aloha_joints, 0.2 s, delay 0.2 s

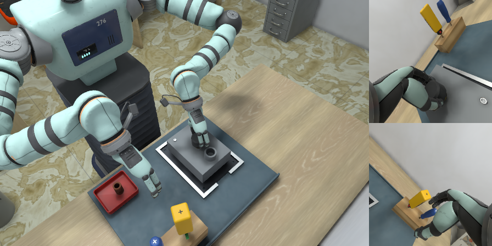R joints 72 52 -45 104 86 -107 92, 567 -160 289, 1 2 -100, 100 0 1, 62, tips 12 2 105, 18 77 106, 3 77 105. L joints 67 48 -70 114 63 -87 97, 487 80 132, -1 0 -100, -97 24 1, 37, tips 14 -15 104, 18 -64 105, 3 -65 105. Torso joints 253. Base. Camera 864 -262 877, -49 37 -79, 66 75 -5
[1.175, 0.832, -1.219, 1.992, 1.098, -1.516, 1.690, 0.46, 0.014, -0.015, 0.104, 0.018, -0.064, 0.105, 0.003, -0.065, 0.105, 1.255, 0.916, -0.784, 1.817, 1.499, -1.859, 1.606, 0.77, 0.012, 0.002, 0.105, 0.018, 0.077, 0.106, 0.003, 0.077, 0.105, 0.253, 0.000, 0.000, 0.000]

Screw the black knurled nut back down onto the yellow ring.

[1.213, 0.942, -1.240, 1.806, 1.597, -0.915, 0.235, 0.28, 0.014, -0.030, 0.102, 0.018, -0.052, 0.103, 0.003, -0.058, 0.104, 1.256, 0.915, -0.785, 1.817, 1.500, -1.861, 1.608, 0.77, 0.013, 0.002, 0.104, 0.018, 0.077, 0.105, 0.003, 0.077, 0.105, 0.253, 0.000, 0.000, 0.000]
